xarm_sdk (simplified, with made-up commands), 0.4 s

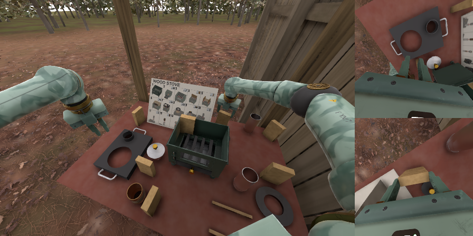R 615 -473 120, 13 -16 -98, -81 -59 0, 75. L 552 168 242, 3 -7 -100, 32 -95 8, 22. Base. Head -17 43. Camera 171 -25 597, 70 -22 -68, -30 -96 0
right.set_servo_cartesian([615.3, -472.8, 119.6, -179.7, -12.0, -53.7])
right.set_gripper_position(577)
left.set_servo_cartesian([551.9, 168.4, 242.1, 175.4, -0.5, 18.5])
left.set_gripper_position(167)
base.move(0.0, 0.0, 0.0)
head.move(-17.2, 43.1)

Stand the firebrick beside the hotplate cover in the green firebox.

right.set_servo_cartesian([616.0, -473.0, 142.8, -179.5, -11.7, -53.8])
right.set_gripper_position(499)
left.set_servo_cartesian([551.8, 168.6, 242.2, 175.4, -0.5, 18.5])
